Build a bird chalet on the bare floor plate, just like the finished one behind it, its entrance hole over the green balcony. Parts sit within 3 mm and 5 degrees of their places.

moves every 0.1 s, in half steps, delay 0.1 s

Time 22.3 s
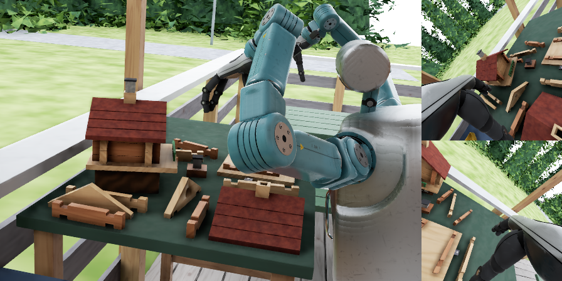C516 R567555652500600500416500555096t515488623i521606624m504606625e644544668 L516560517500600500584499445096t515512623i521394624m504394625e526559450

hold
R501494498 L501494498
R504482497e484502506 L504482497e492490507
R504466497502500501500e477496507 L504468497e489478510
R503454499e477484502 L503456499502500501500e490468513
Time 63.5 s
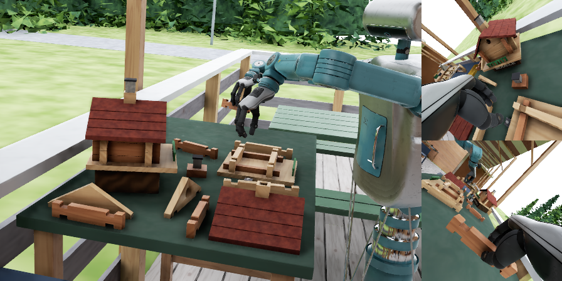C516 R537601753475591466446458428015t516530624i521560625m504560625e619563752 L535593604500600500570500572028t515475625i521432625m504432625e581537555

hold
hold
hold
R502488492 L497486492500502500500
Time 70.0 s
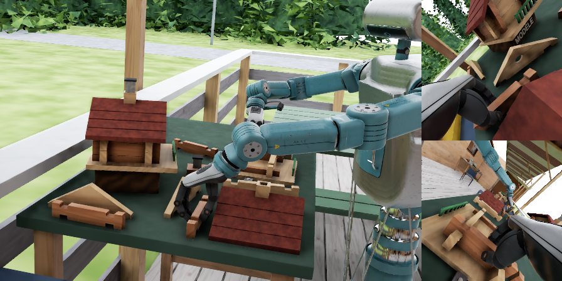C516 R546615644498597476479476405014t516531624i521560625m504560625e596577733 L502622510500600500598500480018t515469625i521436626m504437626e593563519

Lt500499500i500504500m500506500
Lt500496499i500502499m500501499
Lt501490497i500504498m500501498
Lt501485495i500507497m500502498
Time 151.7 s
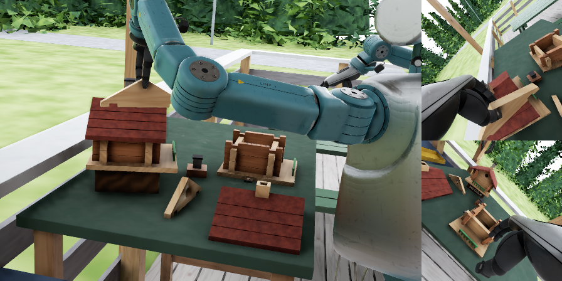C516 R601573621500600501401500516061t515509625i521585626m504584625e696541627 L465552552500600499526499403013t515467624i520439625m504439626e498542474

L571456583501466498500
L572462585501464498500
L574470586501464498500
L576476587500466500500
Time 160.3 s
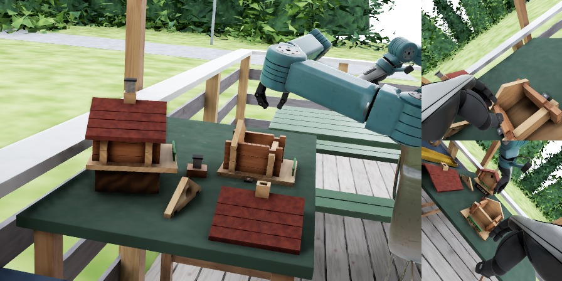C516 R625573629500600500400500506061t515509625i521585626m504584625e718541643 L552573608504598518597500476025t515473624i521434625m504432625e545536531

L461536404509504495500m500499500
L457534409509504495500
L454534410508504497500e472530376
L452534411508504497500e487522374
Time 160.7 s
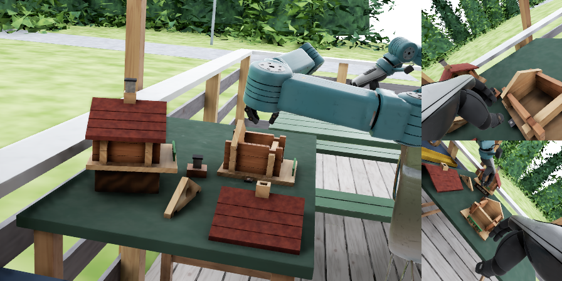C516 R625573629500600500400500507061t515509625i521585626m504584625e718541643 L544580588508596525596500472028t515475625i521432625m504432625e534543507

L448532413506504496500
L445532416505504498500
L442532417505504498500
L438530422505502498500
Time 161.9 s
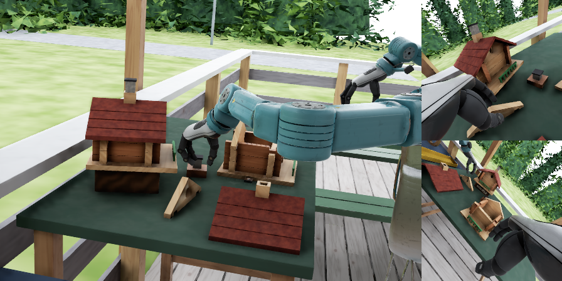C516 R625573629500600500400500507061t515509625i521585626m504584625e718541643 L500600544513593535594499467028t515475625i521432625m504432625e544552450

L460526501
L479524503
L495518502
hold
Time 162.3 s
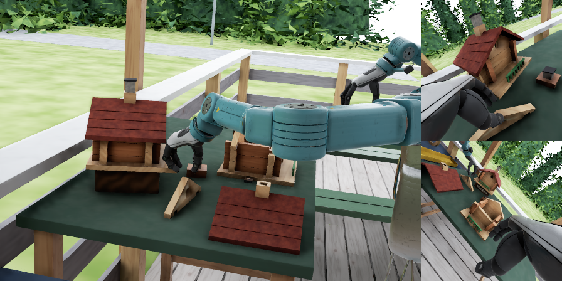C516 R625573629500600500400500507061t515509625i521585626m504584625e718541643 L493605544513593535594499466028t515475625i521432625m504432625e542553453

hold
L500500500
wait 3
L500514500
L500526500
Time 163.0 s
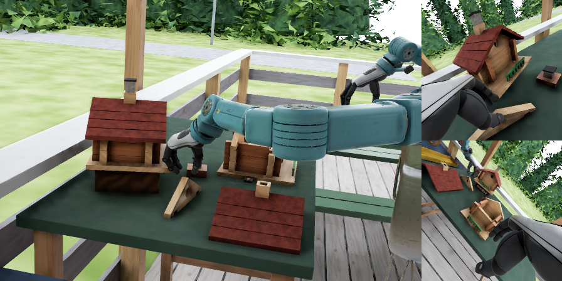C516 R625573629500600500400500507061t515509625i521585626m504584625e718541643 L493605544513593535594500467028t515475625i521432625m504432625e542554453

L500532500
L500532500
L500526500
L500516500
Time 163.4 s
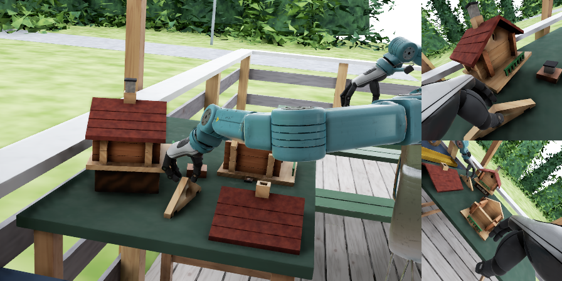C516 R625573629500600500400500507061t515509625i521585626m504584625e718541643 L493612544513593535594499467028t515475625i521432625m504432625e542555454

L500508500
hold
hold
Lt500496500i500502500m500503500
Lt500494500i500505500m500505500
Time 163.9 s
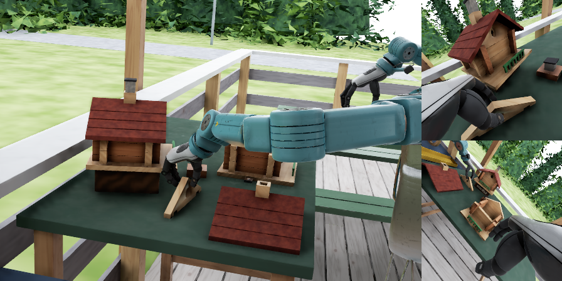C516 R625573629500600500400500507061t515509625i521585626m504584625e718541643 L493614544513593535594500467028t515475625i521432625m504432625e542555454

Lm500505500
Lt500495500i500505500m500505500
Lt500495500i500505500m500505500
Lt500498500i500505500m500505500
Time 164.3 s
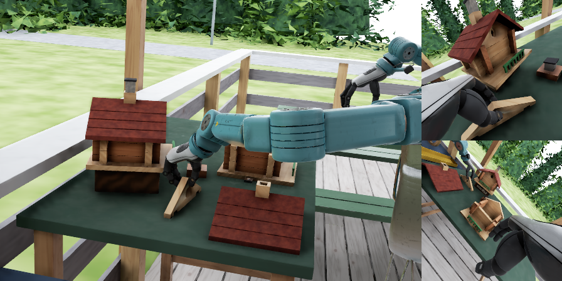C516 R625573629500600500400500507061t515509625i521585626m504584625e718541643 L493614544513593535594500467017t516469625i521437625m504437625e542555454

Lt500498499i500501499m500501499
Lt500492498i500503499m500501499
Lt501487496i500505498m500502498
Lt501487496i500507498m500504498
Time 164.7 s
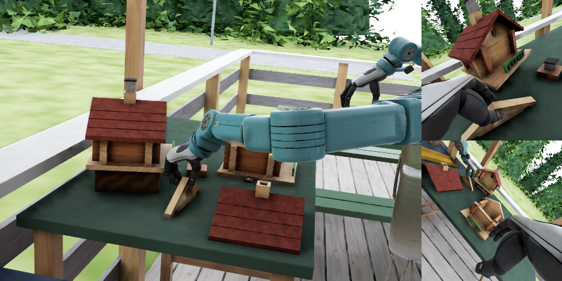C516 R625573629500600500400500507061t515509625i521585626m504584625e718541643 L493614544513593535594500467015t515469625i521439625m504438625e542555454

Lt501488496m500505498
Li499508497
hold
hold
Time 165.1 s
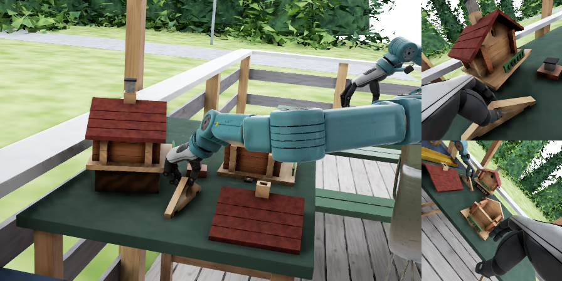C516 R625573629500600500400500507061t515509625i521585626m504584625e718541643 L493614544513593535594500467013t516467624i521439625m504438625e542555454

L500484500
L503464504
L510440511
L518424522
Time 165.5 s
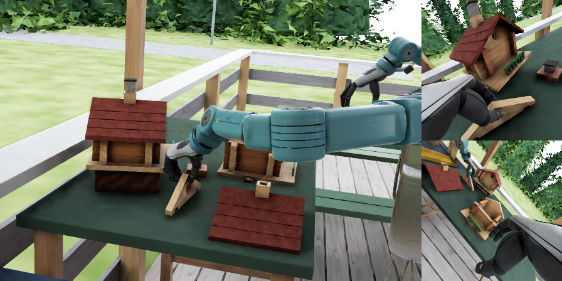C516 R625573629500600500400500507061t515509625i521585626m504584625e718541643 L493610544513593535594500467013t516467624i520439625m504439625e542554454

L533420538500498500500
L544422552
L552432562500498500500e478486541
L560442569500496500500e476480551
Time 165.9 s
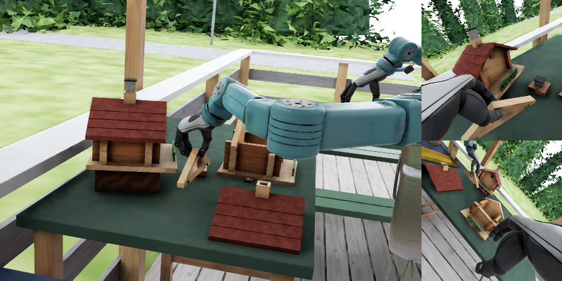C516 R625573629500600501400500507061t515509625i521585626m504584625e718541643 L499594552512593535595500468013t516467624i520439625m504439625e540553457

L565450573500496500500
L566458576
L567464578500498500500
L567468578500496500500
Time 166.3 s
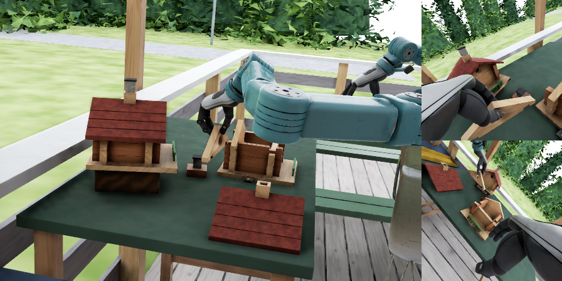C516 R625573629500600501400500507061t515509625i521585626m504584625e718541643 L513582567511593536595500470013t516467624i520439625m504439625e535549470

L569474579501496498500e488478592
L570478582501496498500e493478594
L570482582e499482599
L570486582500498500500e507482601
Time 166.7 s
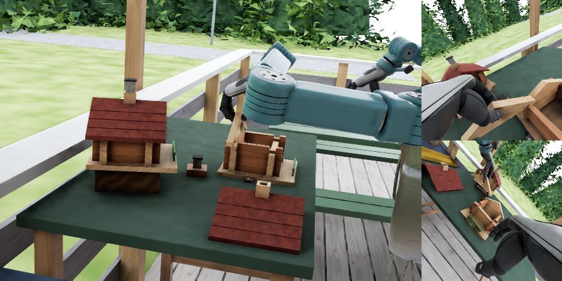C516 R625573629500600501400500507061t515509625i521585626m504584625e718541643 L528577585511593536596499473013t516467624i520439625m504439625e532545490

L570490582502496501500e515484603
L572494581502496501500e524482602
L572500581500496500500
L569506579500496500500
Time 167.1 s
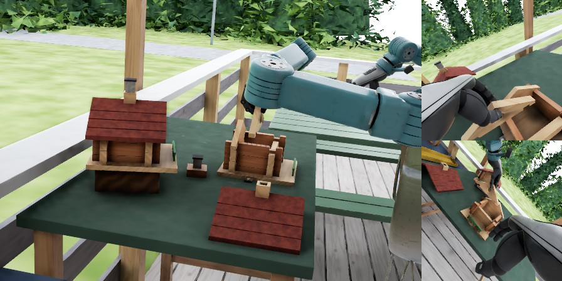C516 R625573629500600501400500507061t515509625i521585626m504584625e718541643 L543574603509593537597500476013t516467624i520439625m504439625e535541512

L563516572
L553524561502498501500
L536532541
L520538523t500488497i500507498e516510527
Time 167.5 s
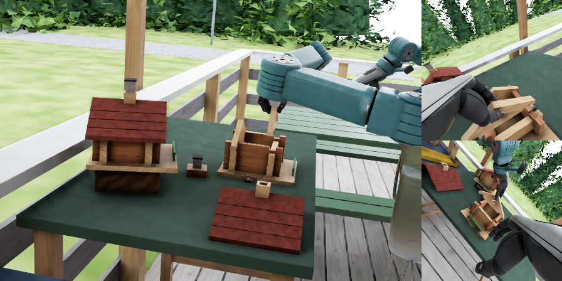C516 R625573629500600501400500507061t515509625i521585626m504584625e718541643 L557577619508593537598500478013t516467624i520439625m504439625e543542531

L508532511e506510512
L501520503
L501510498
hold
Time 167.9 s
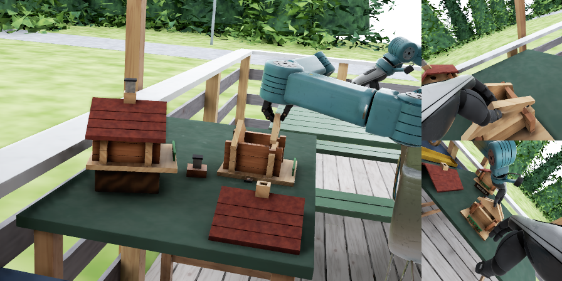C516 R625573629500600500400500507061t515509625i521585626m504584625e718541643 L559584622508593537598500478013t515467625i521439625m504439625e545544534

hold
hold
hold
L500504500498498499500
L500506500
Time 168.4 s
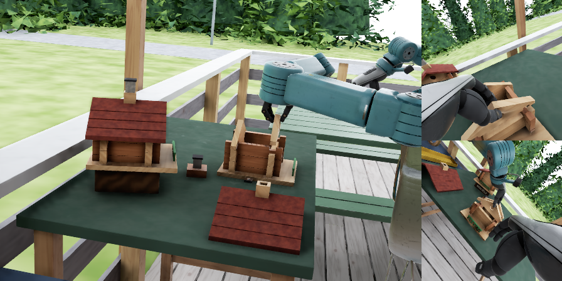C516 R625573629500600500400500507061t515509625i521585626m504584625e718541643 L559585622508593537598500478013t515467625i521439625m504439625e545545534

L501508503
L499508502500502500500
L500508500
L501508498498500499500
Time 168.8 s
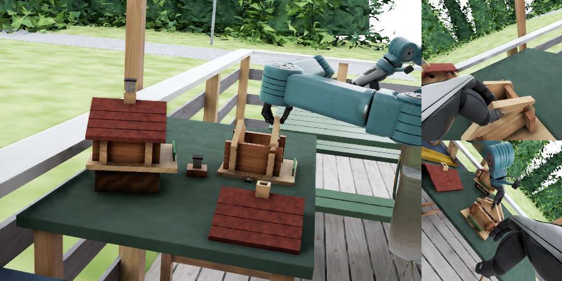C516 R625573629500600500400500507061t515509625i521585626m504584625e718541643 L559586622508593536598500478013t515467625i521439625m504439625e545545535

L500510500
L500512500
L500510500
L500510500
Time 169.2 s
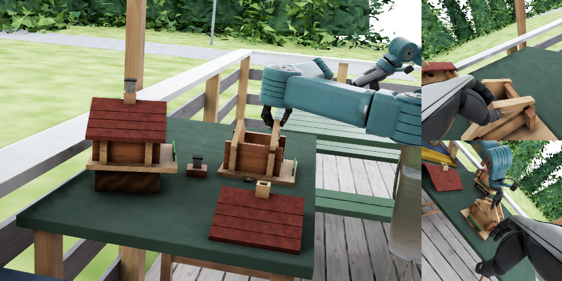C516 R625573629500600500400500507061t515509625i521585626m504584625e718541643 L560589622509593536598499478013t515467625i521439625m504439625e545547535

L500510500
L500510500
L500510500
L500510500
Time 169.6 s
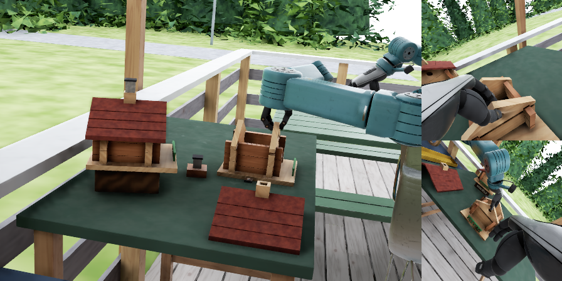C516 R625573629500600500400500507061t515509625i521585626m504584625e718541643 L560591622509593536598499479013t515467625i521439625m504439625e545548535

L500510500
L500510500
hold
L500506500
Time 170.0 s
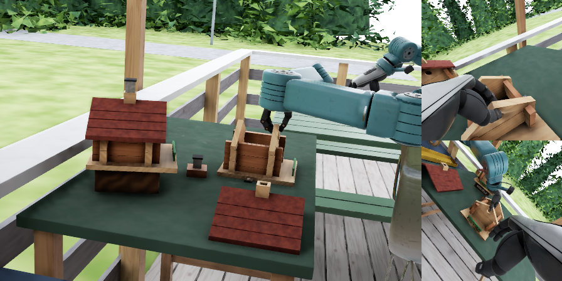C516 R625573628500600501400500507061t515509625i521585626m504584625e718541643 L560593622509593536598499478013t515467625i521439625m504439625e545549535

hold
hold
L500500500
hold
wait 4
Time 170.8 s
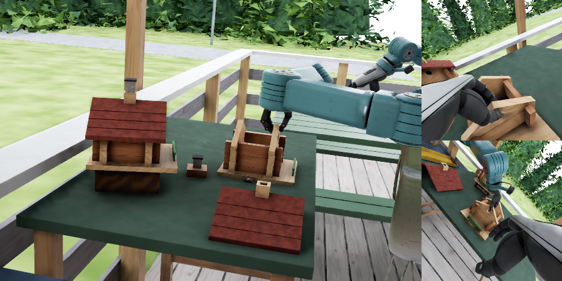C516 R625573629500600500400500507061t515509625i521585626m504584625e718541643 L560592622509593536598499478014t515468625i521439625m503438625e545549535

L500500500t500494498i500504499m500502499
L500498500t499500500i500501500m500501500
Lt500501500i500499500m500499500
L500494500t500501500i500498500m500498500
L500480500t500502500i500497500m500497500
L499466497500502500500t500499500i500501500m500501500
L489452486499508502500t500505500i500495500m500496500
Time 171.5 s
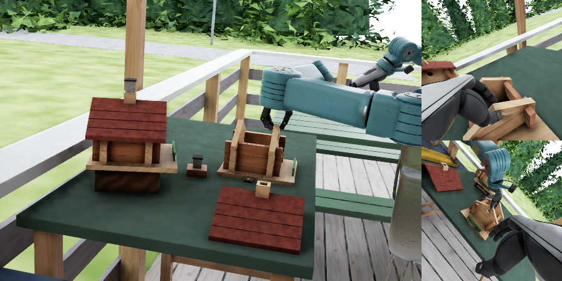C516 R625573629500600500400500507061t515509625i521585626m504584625e718541643 L560589622509593536598499478019t515470625i521436625m503436625e545548535

L479444470497514501500t500510500i500490500m500490500
L468456447495524502500t500515500i500484500m500486500
L461472433492532503500t500514500i500486500m501486500e459486414
L460484426492536503500i500492500e461492404
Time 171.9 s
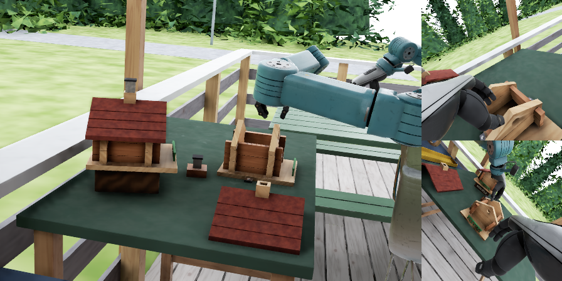C516 R625573629500600500400500507061t515509625i521585626m504584625e718541643 L554580613512594532594500465041t515481625i521424625m503425625e540544526

L462490427491536505500e469498403
L465492426491536505500m500499500
L467494425491536505500
L470498424493536506500
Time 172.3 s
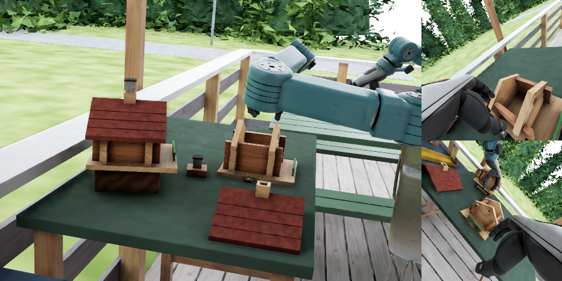C516 R625573629500600500400500507061t515509625i521585626m504584625e718541643 L547577596516596522581500441054t515487625i521419625m504419625e533543506

L474500424493536506500
L477502423493536506500
L480502422493536506500
L482504421494536508500
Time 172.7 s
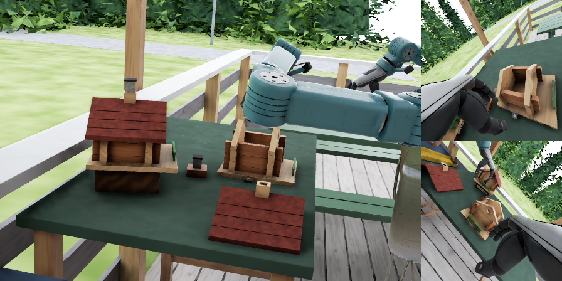C516 R625573629500600500400500507061t515509625i521585626m504584625e718541643 L541577579517598513562500421054t515488625i521419625m504419625e532546486

L486506422494534508500
L489508422495534506500
L491508421497536507500
L494510420496536509500
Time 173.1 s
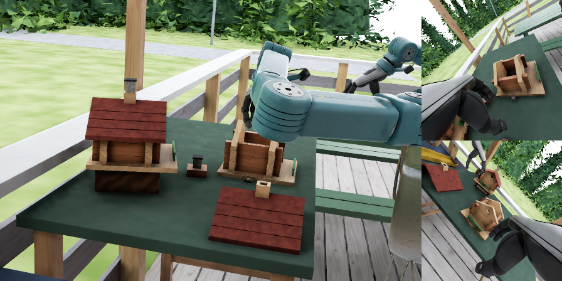C516 R625573629500600500400500507061t515509625i521585626m504584625e718541643 L538579562513599506539500408054t515488625i521419625m504419625e536548468

L497514419496536509500
L499516418497536507500
L502518417498536508500
L505522416498536510500
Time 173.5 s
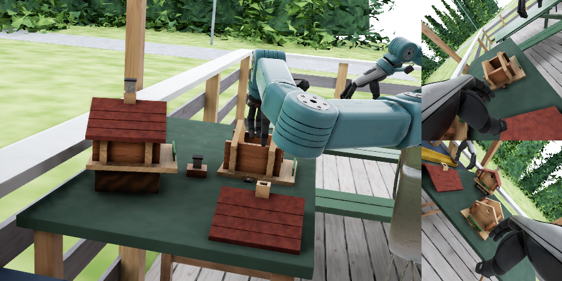C516 R625573629500600500400500507061t515509625i521585626m504584625e718541643 L538582543508600501513500401054t515488625i521419625m504419625e544550451

L506528417498536508500
L509534425499534506500e547512447
L509540435499528506500
L505544456499520506500
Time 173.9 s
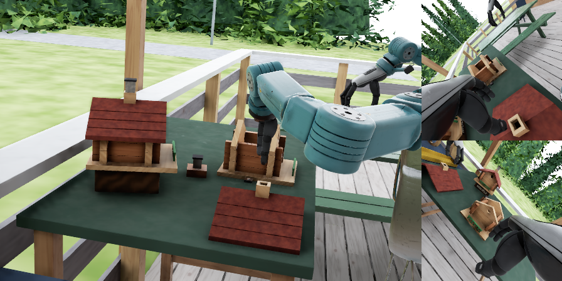C516 R625573629500600500400500507061t515509625i521585626m504584625e718541643 L539588526502600501487501401054t515488625i521419625m504419625e555551437

L504544473499512502500
L503534488
L499520497
L500510500
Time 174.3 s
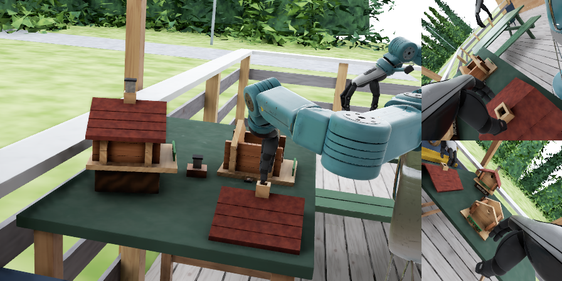C516 R625573629500600500400500507061t515509625i521585626m504584625e718541643 L540596521500600500480501402054t515488625i521419625m504419625e560552433

hold
hold
hold
L499512502
L499524502
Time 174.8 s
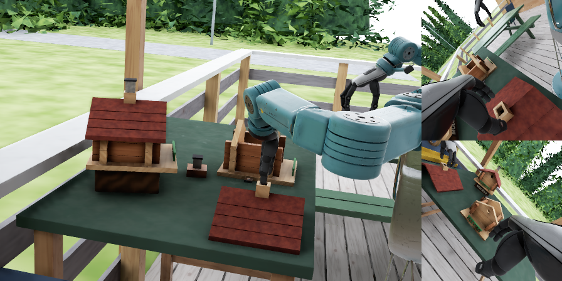C516 R625573629500600500400500507061t515509625i521585626m504584625e718541643 L540597521500600500480500402054t515488625i521419625m504419625e560552433

L500530500
L500532500t500497500i500503500m500503500
L500526500t500495500i500505500m500505500
L500516500m500505500
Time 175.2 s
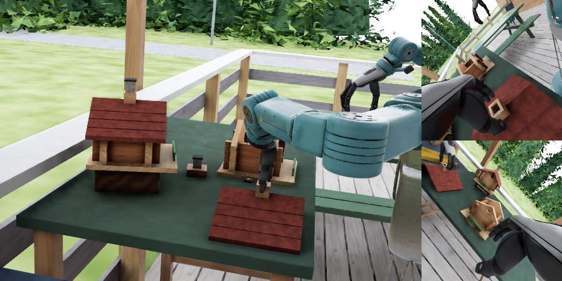C516 R625573629500600500400500507061t515509625i521585626m504584625e718541643 L540603521500600500480500402053t515487625i521419625m504419625e560552433

Lt500495500i500505500m500505500
Lt500495500i500505500m500505500
Lt500495500i500505500m500505500
Lt500495500i500505500m500505500
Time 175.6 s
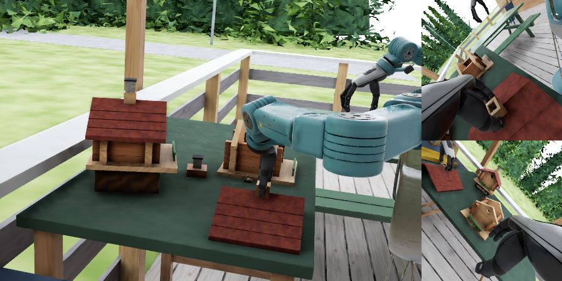C516 R625573629500600500400500507061t515509625i521585626m504584625e718541643 L540605521500600500480500402040t515481625i521426625m504426625e560552433

Lt500495500i500505500m500505500
Lt500494500i500505500m500505500
Lt500494500i500503500m500501500
Lt500495498i500503499m500502499
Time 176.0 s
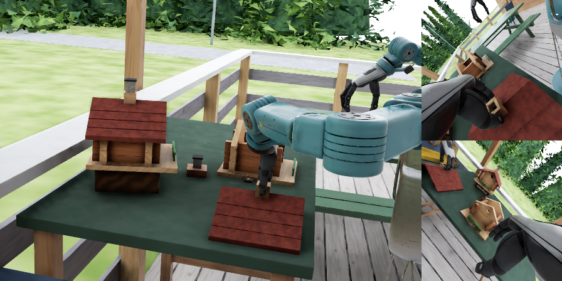C516 R625573629500600500400500507061t515509625i521585626m504584625e718541643 L540605521500600500480500402030t515476625i521431626m504431626e560552433

Lt501488496i500508498m500504498
Lt502480494i500513496m500508497
L500498500t502478494i500514496
L500484500t502479494
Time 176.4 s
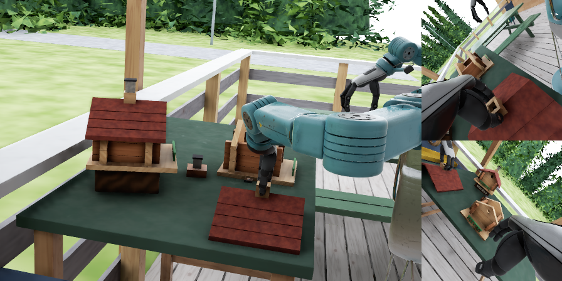C516 R625573629500600500400500507061t515509625i521585626m504584625e718541643 L540605521500600500480500402027t515474624i521432625m504432625e560552433

L501464503
L501440512
L500420522
L502412538
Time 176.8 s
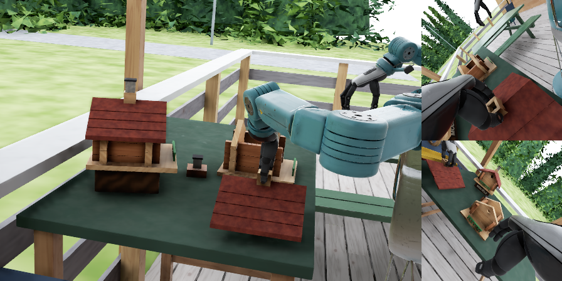C516 R625573629500600501400500507061t515509625i521585626m504584625e718541643 L540596523500600500480500402027t515474624i521432625m504432625e560552433

L504412557
L506420571
L506428580
L504438588
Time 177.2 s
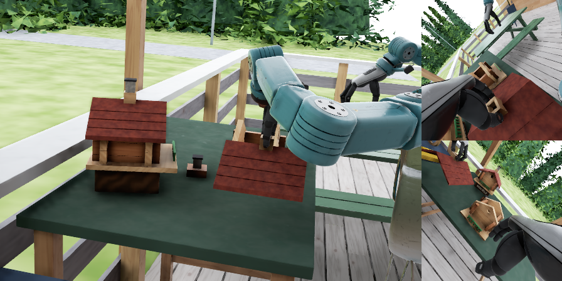C516 R625573629500600501400500507061t515509625i521585626m504584625e718541643 L541578536500600500480500402027t515474624i521432625m504432625e549550444

L505446593e446476596
L505452596e455472598
L506458598e465470596
L507466601
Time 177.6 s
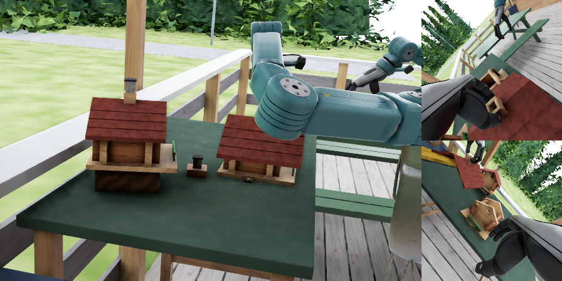C516 R625573629500600501400500507061t515509625i521585626m504584625e718541643 L542567556501600500480500402027t515474624i521432625m504432625e537546465

L507468603
L507474603
L506478605501502503500
L505484606
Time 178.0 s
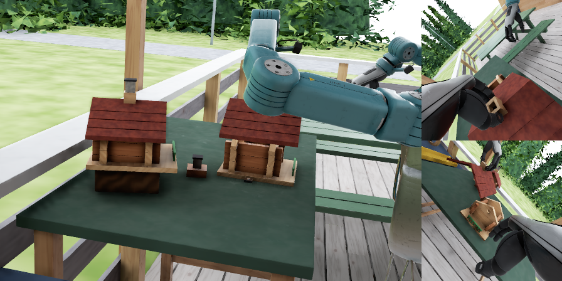C516 R625573629500600501400500507061t515509625i521585626m504584625e718541643 L543560579500600499480499402027t515474624i521432625m504432625e533540487

L507490607502500501500
L507498607e521486596
L506506605e527490592
L504518604e533494589
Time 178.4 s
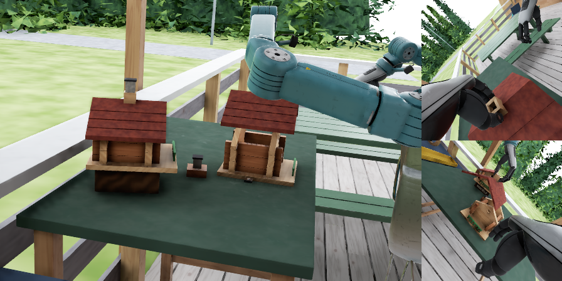C516 R625573629500600501400500507061t515509625i521585626m504584625e718541643 L545559602500600499479499402027t515474624i521432625m504432625e536536510

L504530599
L503544581
L501554563
L498556537
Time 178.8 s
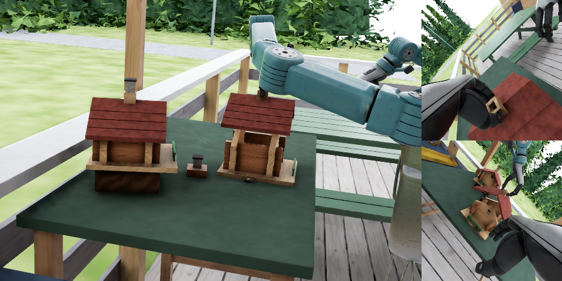C516 R625573629500600501400500507061t515509625i521585626m504584625e718541643 L546567622500600499479499402027t515474624i521432625m504432625e543537529

L498550514
L498536504
L498522499
hold
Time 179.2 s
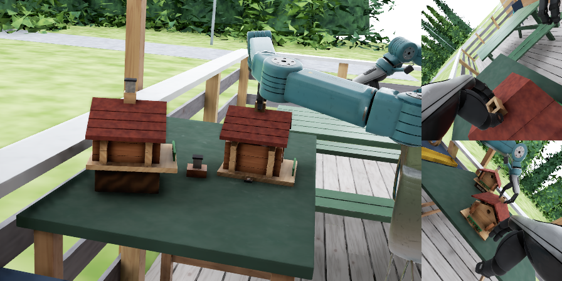C516 R625573629500600501400500507061t515509625i521585626m504584625e718541643 L546576625500600500479500402027t515474624i521432625m504432625e544542533

L500502500
hold
hold
hold
L501502498
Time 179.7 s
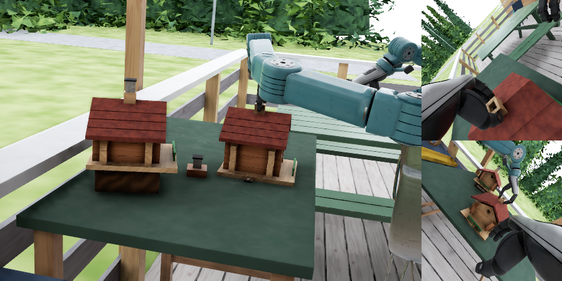C516 R625573629500600500400500507061t515509625i521585626m504584625e718541643 L546577626500600500479500402027t515474624i521432625m504432625e544543533

L501504498
L501508498
L501508498
L500508500
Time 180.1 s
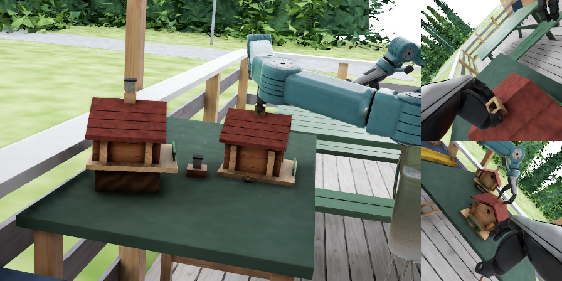C516 R625573629500600500400500507061t515509625i521585626m504584625e718541643 L546578625500600500479500402027t515474624i521432625m504432625e544544532

L500508500
L500508500
L500508500
L500508500
